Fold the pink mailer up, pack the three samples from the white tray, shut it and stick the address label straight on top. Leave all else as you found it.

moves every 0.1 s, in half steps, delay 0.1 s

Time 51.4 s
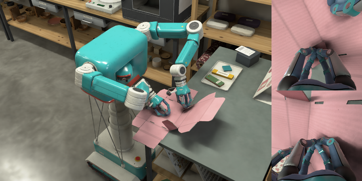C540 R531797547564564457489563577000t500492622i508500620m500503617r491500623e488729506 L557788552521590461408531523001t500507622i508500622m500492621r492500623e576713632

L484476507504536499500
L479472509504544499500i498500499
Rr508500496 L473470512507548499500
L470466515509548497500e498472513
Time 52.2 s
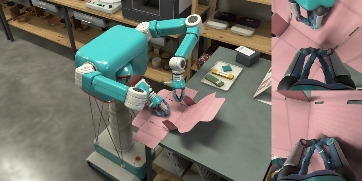C540 R531797547564564457489563577000t500492622i508500620m500503617r491500623e488729506 L547778557503593465439530574001t500507622i508500622m500492621r492500623e576704636

L488488514513540485500
L494496506
hold
hold
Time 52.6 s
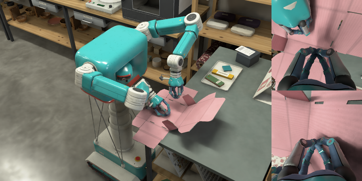C540 R531797547564564457489563577000t500492622i508500620m500503617r491500623e488729506 L544776560503596472465527590001t500507622i508500622m500492621r492500623e574701634

hold
hold
hold
hold
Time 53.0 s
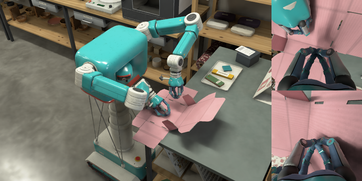C540 R531797547564564457489563577000t500492622i508500620m500503617r491500623e488729506 L544776560503596472464527590001t500507622i508500622m500492621r492500623e574701634

hold
hold
hold
hold
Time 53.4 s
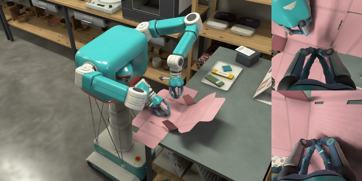C540 R531797547564564457489563577000t500492622i508500620m500503617r491500623e488729506 L544776560503596472464527589001t500507622i508500622m500492621r492500623e574701634

hold
hold
hold
R497508500e499506501 L500492500e506510503
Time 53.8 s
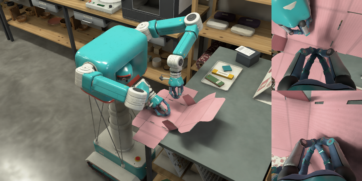C540 R531797547564564457489563577000t500492622i508500620m500503617r491500623e488729506 L544776560503596472464527589001t500507622i508500622m500492621r492500623e574701634

R497494500e492506494 L500476500e514526509
R497474500m500505502e483504488 L500460500e517530512
R499454501r508500496e482494487 L499452501e512522510
R499450501e480490488 L497452500e507518507
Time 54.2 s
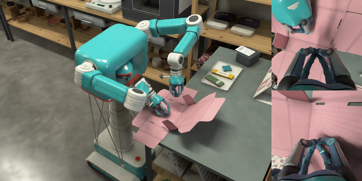C540 R531793547563564457489563577001t500493622i510500622m500507619r492500623e486729504 L545770560503596472464527590001t500507622i508500622m500492621r492500623e577705637

R499458501i499500500e482492490 L497460500e504518504
R500472500500500500500e483500494 L497472500e503524503
Re486514494 Le501532501
Ri499500500 L499498501
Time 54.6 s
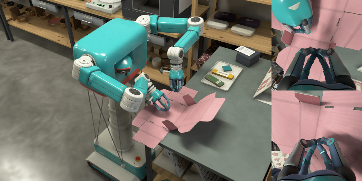C540 R531786547563564457489563577002t500493622i510500622m500508620r493500622e482729503 L544763560503596473464527590001t500507622i508500622m500492621r492500623e578710637

hold
L500496500500500500500
L499496501
Ri498500499
